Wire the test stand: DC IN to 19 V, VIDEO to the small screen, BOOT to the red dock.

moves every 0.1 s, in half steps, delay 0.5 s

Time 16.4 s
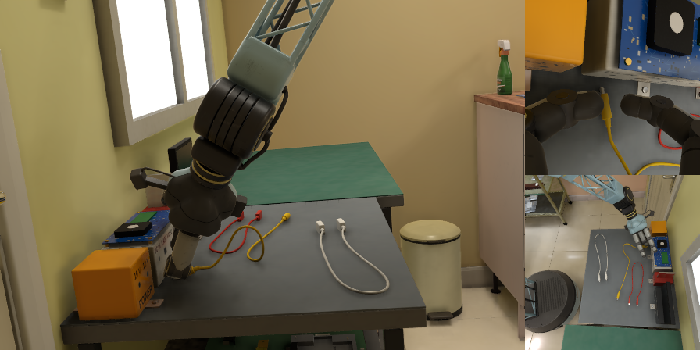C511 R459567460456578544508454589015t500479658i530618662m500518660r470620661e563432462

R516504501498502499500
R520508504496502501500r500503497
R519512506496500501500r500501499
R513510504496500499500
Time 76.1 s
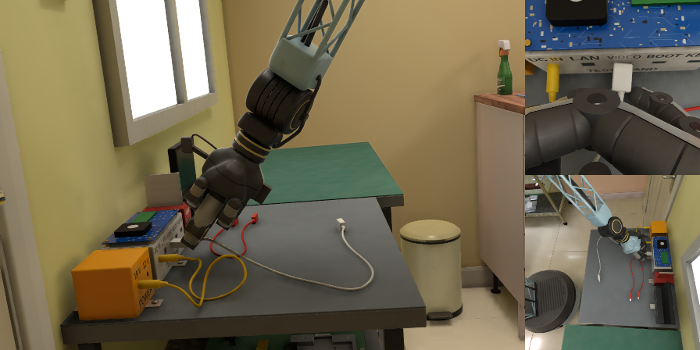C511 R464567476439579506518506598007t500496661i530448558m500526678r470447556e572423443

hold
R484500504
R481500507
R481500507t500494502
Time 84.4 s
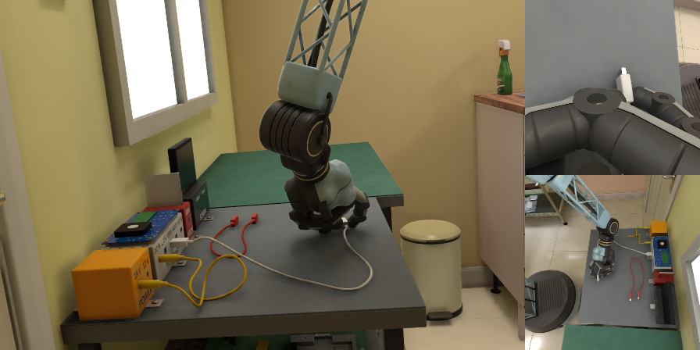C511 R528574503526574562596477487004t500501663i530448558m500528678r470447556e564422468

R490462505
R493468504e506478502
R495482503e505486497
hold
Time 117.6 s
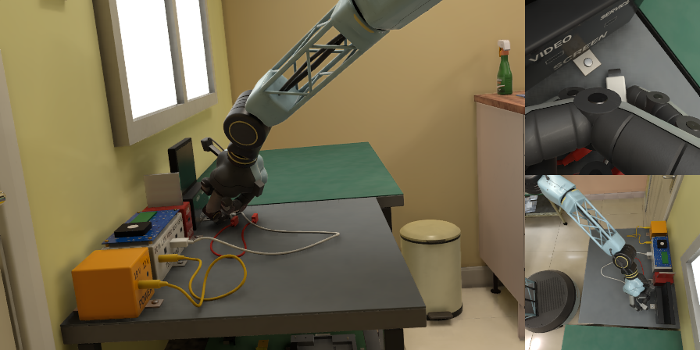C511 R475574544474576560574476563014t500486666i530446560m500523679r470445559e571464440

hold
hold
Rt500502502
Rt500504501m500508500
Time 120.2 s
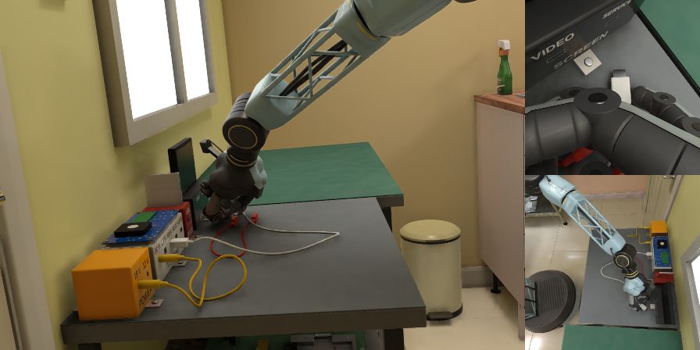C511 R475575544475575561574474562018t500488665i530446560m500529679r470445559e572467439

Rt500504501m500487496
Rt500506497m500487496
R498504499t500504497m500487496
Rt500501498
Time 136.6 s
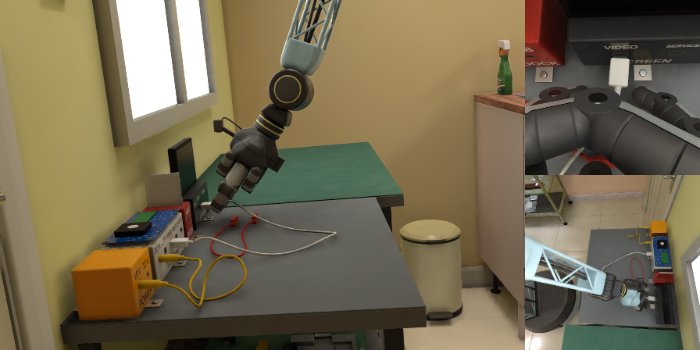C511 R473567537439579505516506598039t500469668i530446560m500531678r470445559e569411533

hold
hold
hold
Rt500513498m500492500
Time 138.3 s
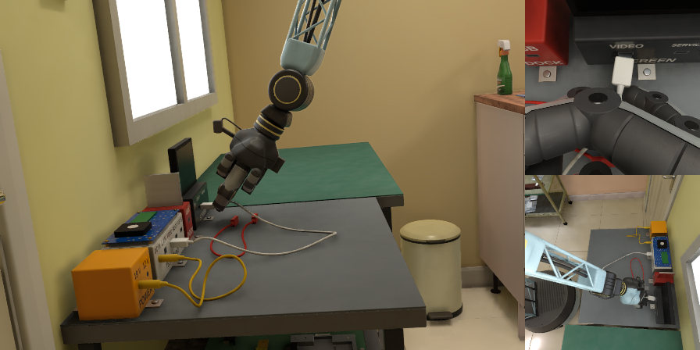C511 R473567536440579505517506598004t500494666i530446560m500522679r470445559e569411531

R500498508m500502501
R497498512m500502502
R494500507m500500502
R492500500m500498502
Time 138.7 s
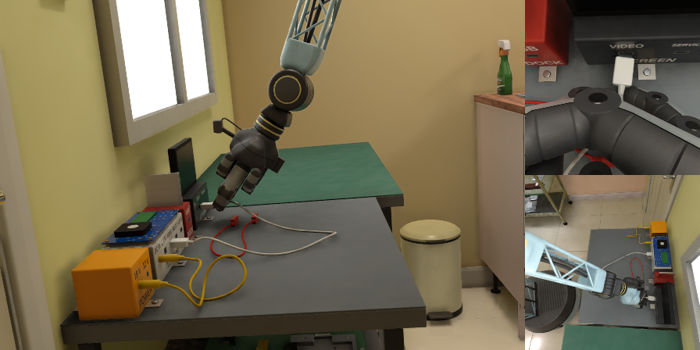C511 R473567536440579505517506598003t500495666i530446560m500521677r470445559e569411531

R489498495m500497502
R485496495t500502498m500496501
R481496494t500501499m500494499
R479496494t500501498m500493497
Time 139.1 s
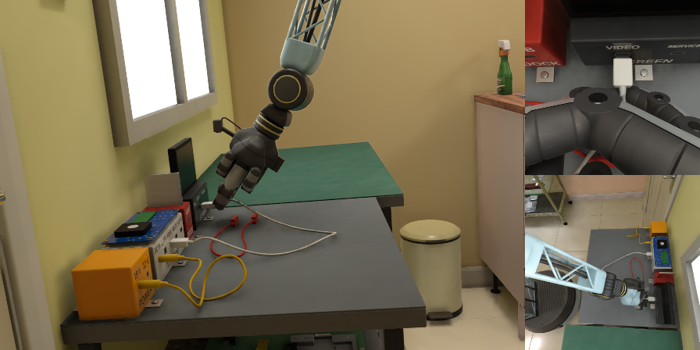C511 R472567537440579505516506598004t500496666i530446560m500523677r470445559e569411532

R476496491t500500498m500494497
R474494490t500498498m500494497
Rt500499499m500493497
R483496495499496502500t500500501m500492498
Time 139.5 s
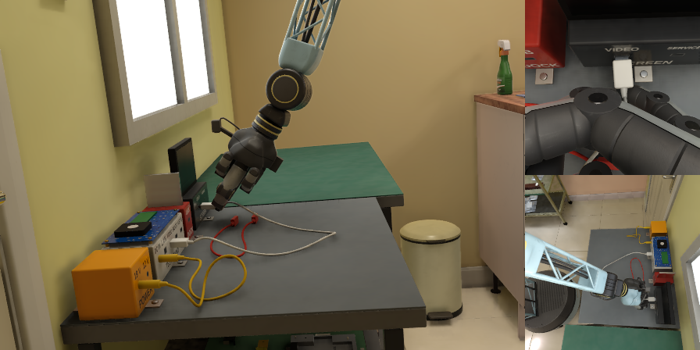C511 R472567537440580506517506598004t500496665i530446560m500524680r470445559e569411531

R483496495t500500502m500491499
Rt500500502m500493500
R489496495t500500502m500494501
R502500499m500494501
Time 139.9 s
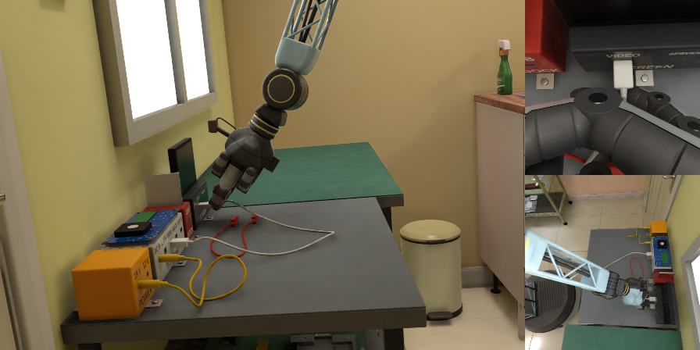C511 R470567537440580506518506598004t500497663i530446560m500524678r470445559e568412529

R508500500m500494501
R507502498m500493500
Rm500492498
Rm500492497
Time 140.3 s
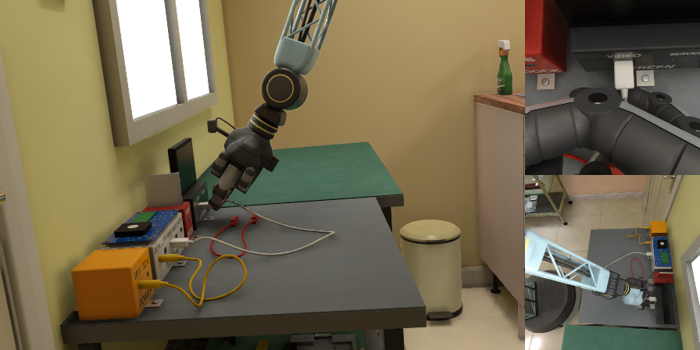C511 R470567536441580506518506598005t500497664i530446560m500525677r470445559e568412530

Rm500496497
R501500498t500497500m500503498
Rt500491500m500507499
Rm500509500
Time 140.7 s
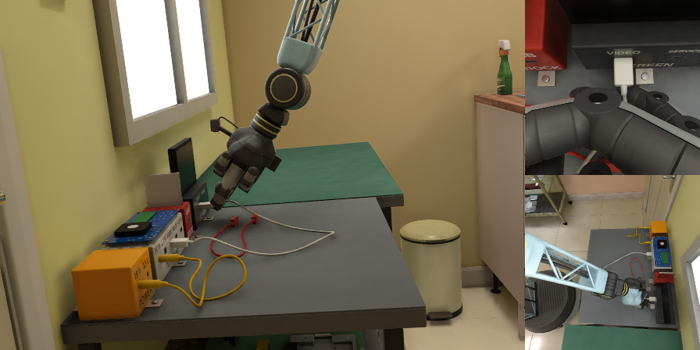C511 R471566537440580505517506598004t500497665i530446560m500524680r470445559e569411531

Rm500509502
Rm500504501
Rm500501500
Rm500499499
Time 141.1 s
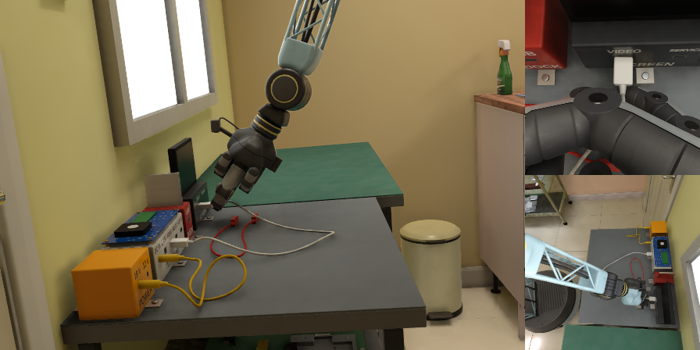C511 R471567536440580505516506598003t500496665i530446560m500523678r470445559e569411532

Rm500499499
hold
hold
R511476505501502498500
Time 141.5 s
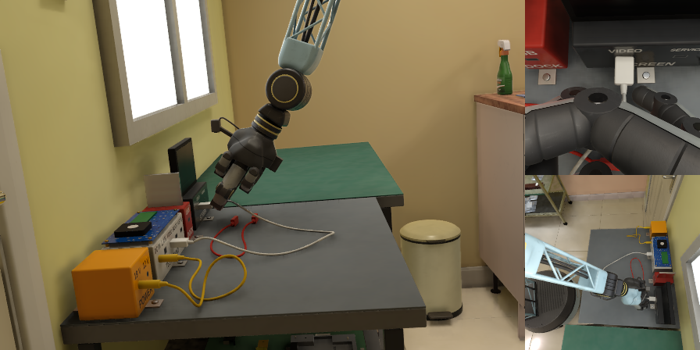C511 R472567536440580505516506598020t500488665i530446560m500531678r470445559e569411532

R521452506499506496500
R524446497498514487500
R523460486496522478500
R515474477497528476500
R511480478498530479500
R508484479499530481500
R506488481499528483500
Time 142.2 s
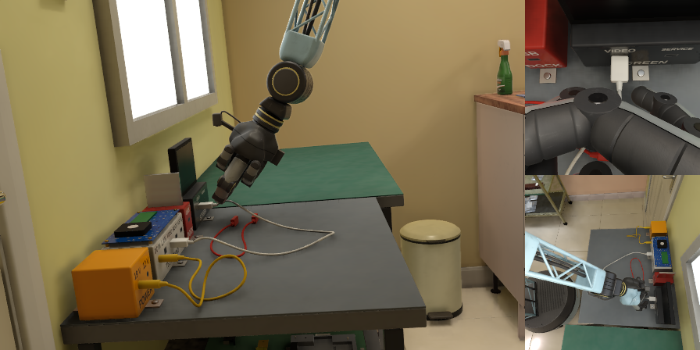C511 R473564537440580506517506598019t500488665i530446560m500530678r470445559e571406531

R506492479501530484500
R506494481503532484500
R505496476505532485500
R505498476508534486500e496558365
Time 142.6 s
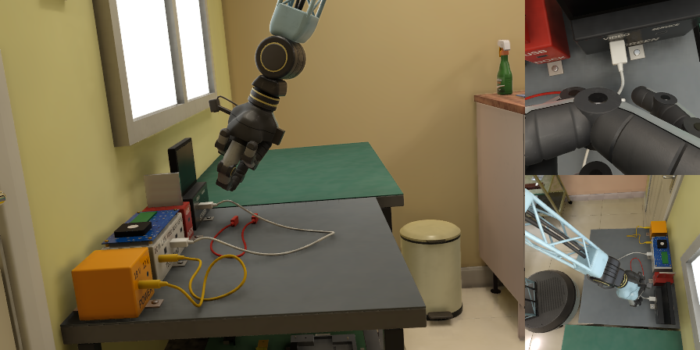C511 R478556534453588511534506594019t500488665i530446560m500530678r470445559e570398510

R502502478510536486500e499572368
R502506473512536489500e503578384
R503508476515536492500e505582397
R502510478517536492500
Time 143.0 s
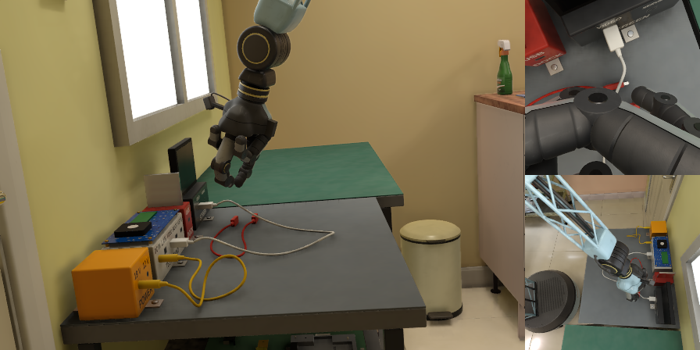C511 R480554530469593520556501583019t500488665i530446560m500530678r470445559e568400486

R501514475519534493500
R501520475522532496500
R501522477523532499500
R500526479523528499500
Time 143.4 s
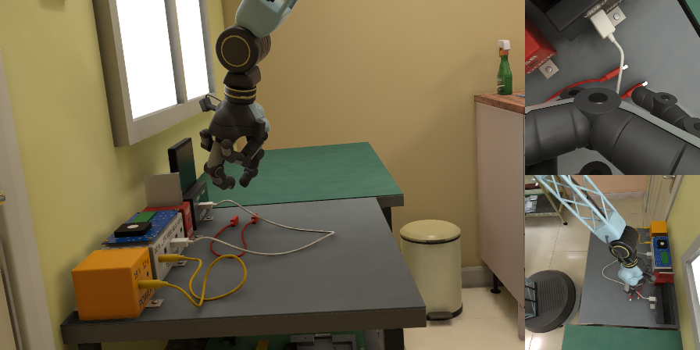C511 R481554526484594530575492566019t500488665i530446560m500530678r470445559e568413462

R499532483521522500500
R498536485516514501500
R499532489511508499500
R500520494
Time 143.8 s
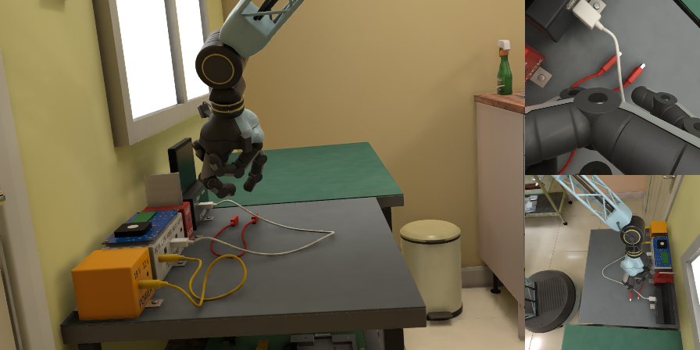C511 R482556522496591542587482546019t500488665i530446560m500530678r470445559e569431446

R500506500502500501500
hold
hold
R489514495500502500500
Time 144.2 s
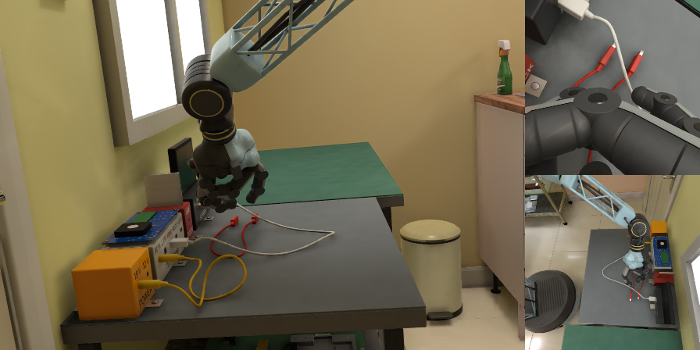C511 R482563517506582556594476525019t500488665i530446560m500530678r470445559e571450439

R481526494502504501500
R477534501504504501500
R478530512504504501500
R488524526502504501500
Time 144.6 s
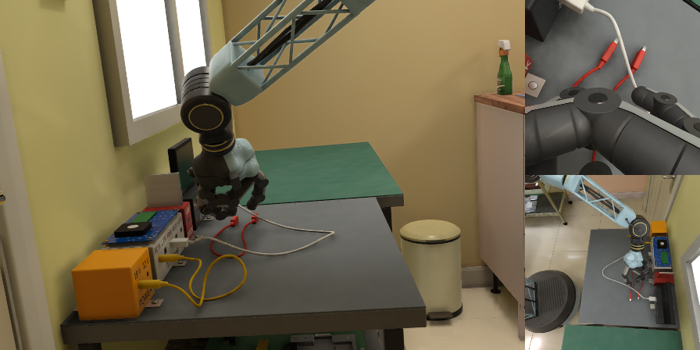C511 R482565517507581558594475523019t500488665i530446560m500530678r470445559e571454439

R499516537
R502508542
R502504542
R503504540
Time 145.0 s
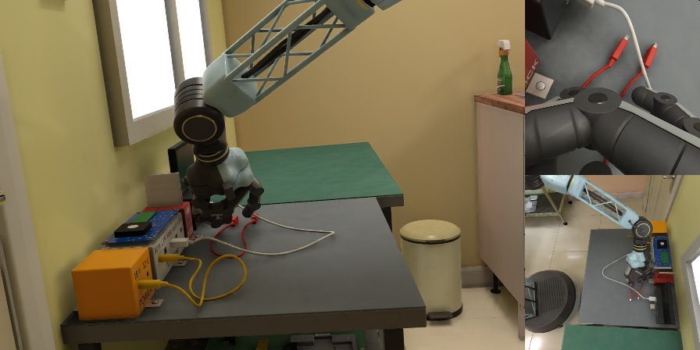C511 R478570516508580560595475520019t500488665i530446560m500530678r470445559e570460442

R503504532
R503502518
hold
hold
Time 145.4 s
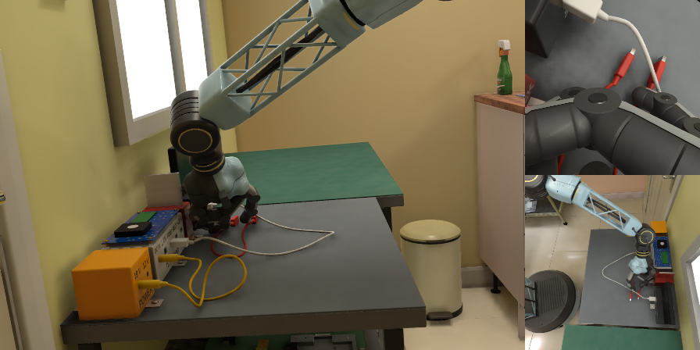C511 R477573522510579560595475518019t500488665i530446560m500530678r470445559e567465448

hold
Rm500496500
Rm500489498
Rm500487496
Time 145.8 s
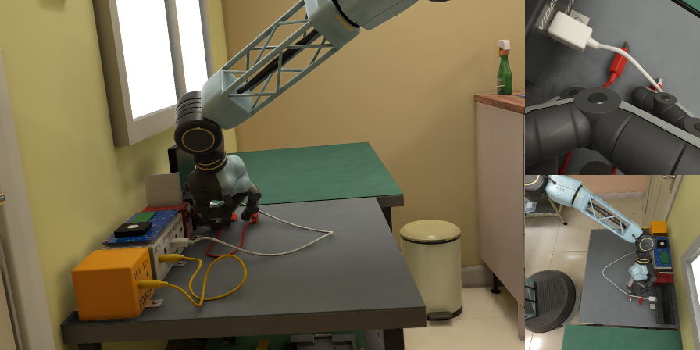C511 R477574530509579560595475518019t500488665i530446560m500530678r470445559e566465451

Rm500487496
Rm500487495
Rm500488495
Rm500488494
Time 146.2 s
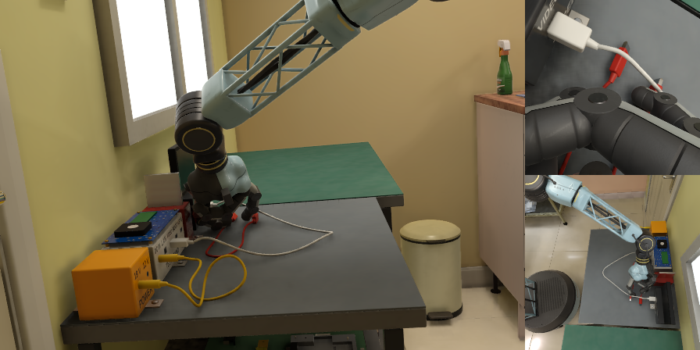C511 R478574530509579560595475518019t500488665i530446560m500530678r470445559e566465451

Rm500488494
Rm500488494
Rm500489494
Rm500489493
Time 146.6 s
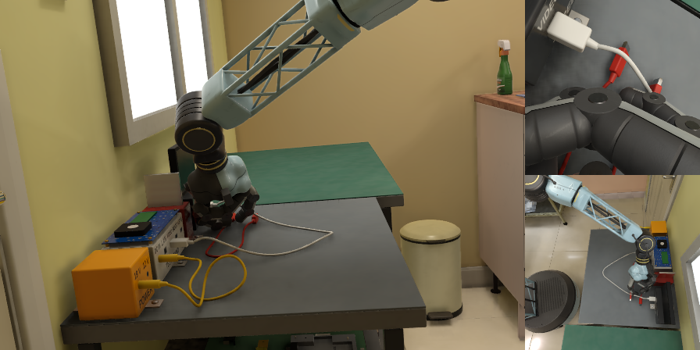C511 R478574530509579560595475518004t500488665i530446560m500515674r470445559e566465451

Rm500489493
hold
Rm500489494
hold
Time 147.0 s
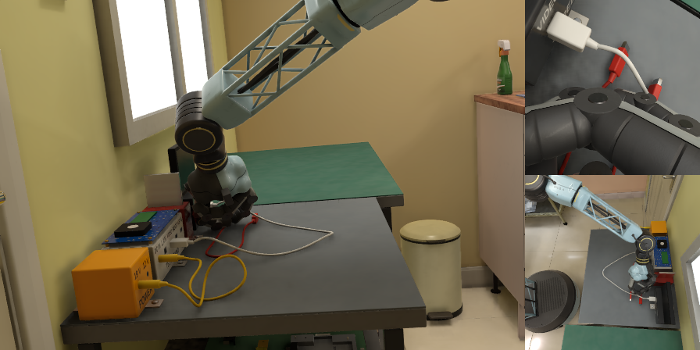C511 R478574530509579560595475518000t500487665i530446560m500506670r470445559e566465451

R499504502
R498504491
R501502475
R504504459
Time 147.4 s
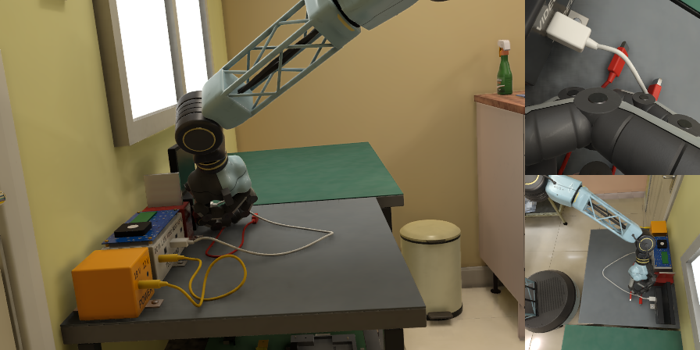C511 R478574530509579560595475518000t500486665i530446560m500505669r470445559e566465451

R507502450
R510502447
R512502447
R515502450m500489493
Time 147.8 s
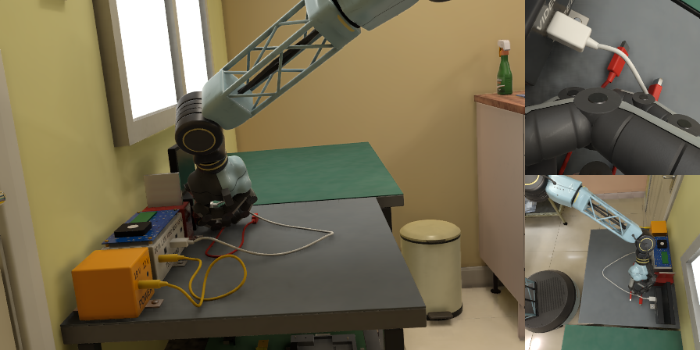C511 R478574530509579560595475518000t500486665i530446560m500504669r470445559e566465451

R519502451
R521502452
R522502452
R523502457
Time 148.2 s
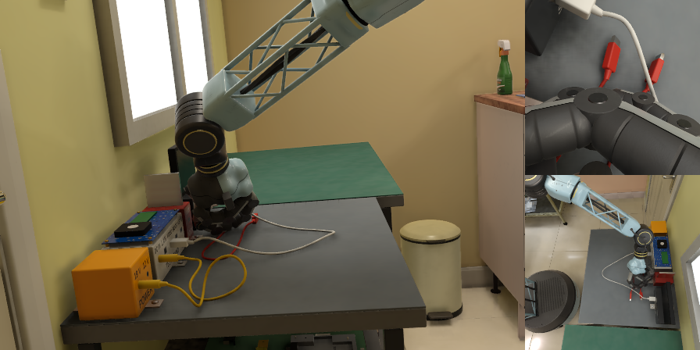C511 R478574522509579560595476518000t500486665i530446560m500504669r470445559e569464446

R523502463
R516502474
hold
hold
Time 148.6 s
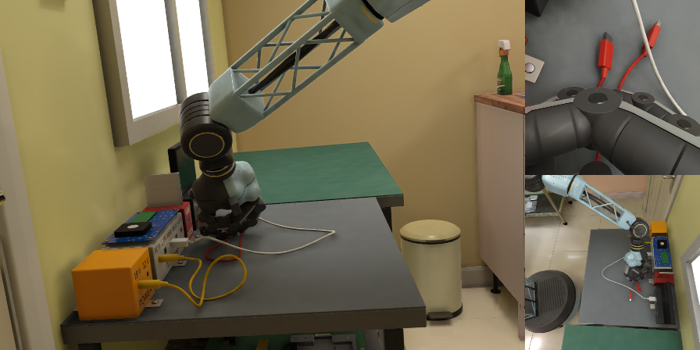C511 R482574512509579560595476518000t500486665i530446560m500504669r470445559e572463438

hold
hold
hold
hold
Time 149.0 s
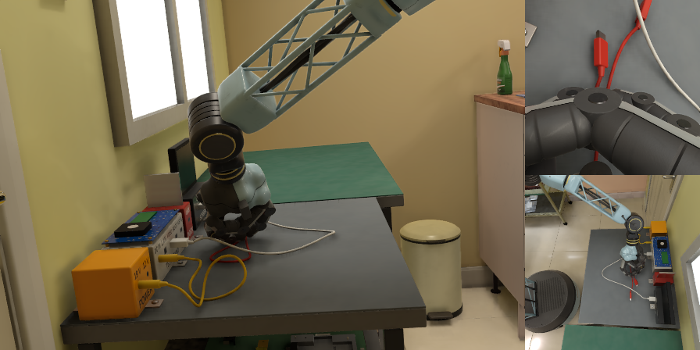C511 R486574504509579560595476518000t500486666i530446560m500504669r470445559e575461432

R506502479
R512502460
R516502446
R517502444
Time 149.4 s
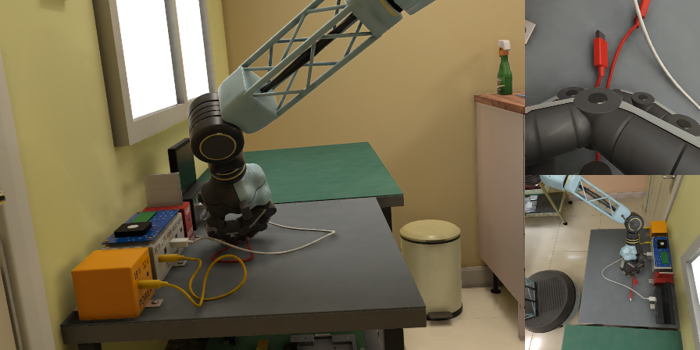C511 R486574504509579560595476518000t500486665i530446560m500504669r470445559e575461432

R513502448
R512498453
R508484473
R502468494
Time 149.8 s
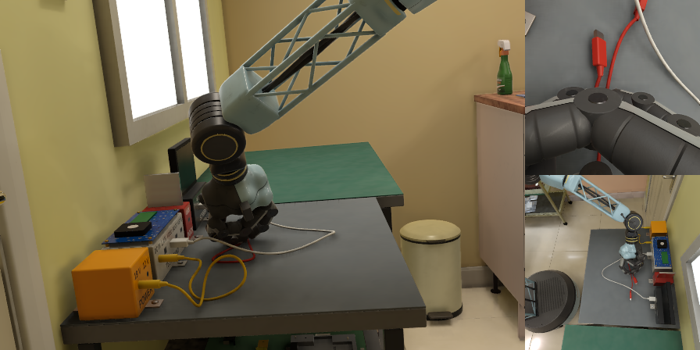C511 R487574502509579560595475518000t500486665i530446560m500504669r470445559e576461430

R497460510500500500500
R495464511
R496478505
R499492502
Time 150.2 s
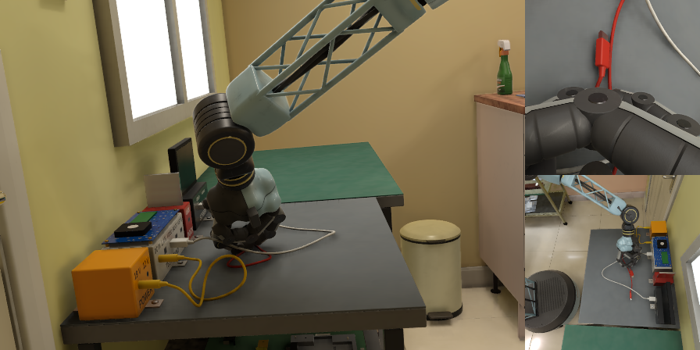C511 R490574490509579560595476518000t500486666i530446560m500504669r470445559e580460424

hold
hold
Rm500504504
Rm500512505
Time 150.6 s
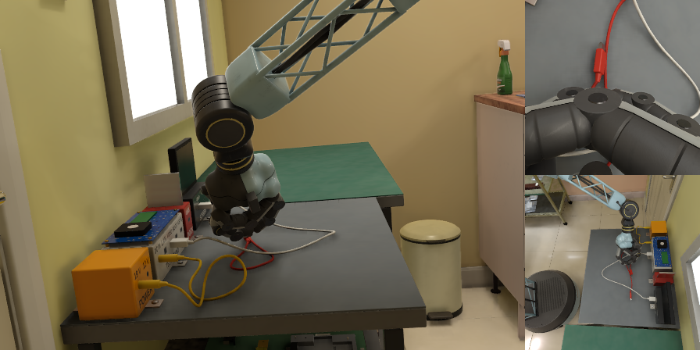C511 R490567490509579560595476518000t500485666i530446560m500504669r470445559e581455423

Rm500512505
Rm500513505
Rm500513504
Rm500512503
Rm500511502
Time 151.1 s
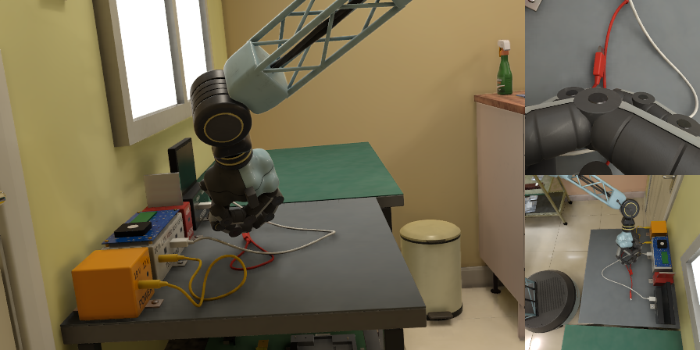C511 R490566490509579560595475518000t500485666i530446560m500504670r470445559e581454423

hold
hold
R492506512498510499500
R482516526496522499500
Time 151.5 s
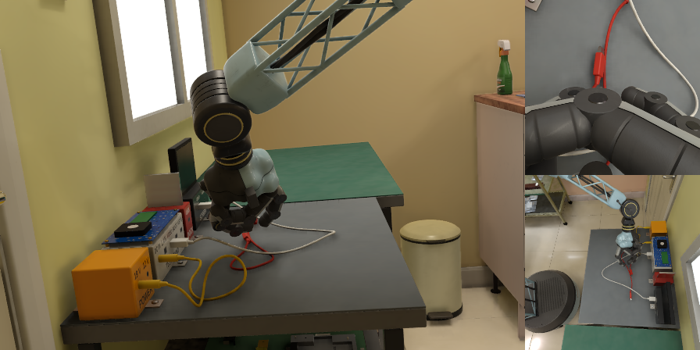C511 R490566490509579560595475518011t500487665i530446560m500522677r470445559e581454423

R475524536496524499500e459544569
R473526536496518499500e470560560
R485528523496510499500e484556539
R495528511e494538519
